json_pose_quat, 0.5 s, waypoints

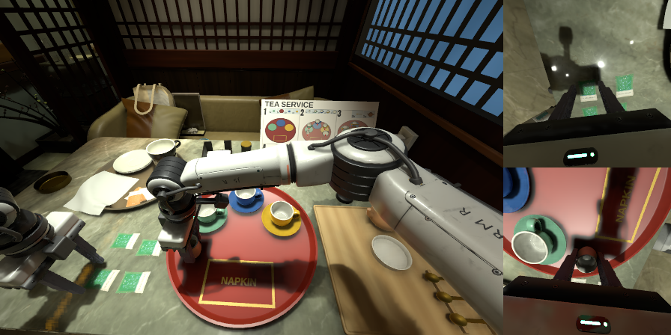R 381 150 38, 0 7 -100, -100 7 0, 46. L 324 392 34, 1 0 -100, 100 -7 1, 55. Base. Camera 154 -2 516, 75 -1 -66, -2 -100 0
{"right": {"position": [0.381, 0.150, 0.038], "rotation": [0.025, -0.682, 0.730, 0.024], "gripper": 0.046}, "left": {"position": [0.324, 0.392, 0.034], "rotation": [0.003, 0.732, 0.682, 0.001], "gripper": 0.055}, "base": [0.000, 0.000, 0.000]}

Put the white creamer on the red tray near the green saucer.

{"right": {"position": [0.382, 0.150, 0.027], "gripper": 0.064}, "left": {"rotation": [0.002, 0.731, 0.682, 0.001]}}
